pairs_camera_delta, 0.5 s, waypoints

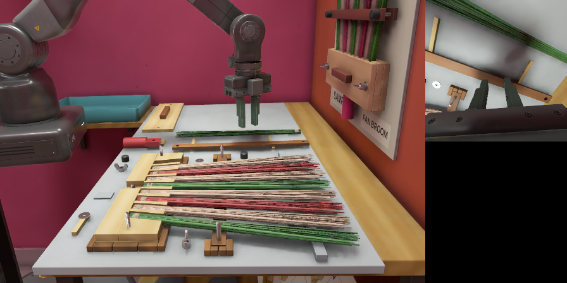R 92 -52 911, 4 94 33, 89 -18 41, 28. Base. Camera 349, -4 -94 -34

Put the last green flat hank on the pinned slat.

position x=+58 y=-22 z=+61 rotation rx=-1.3 ry=-41.7 rz=-14.6 | base forward=+0 left=+0 turn_left=+0.0
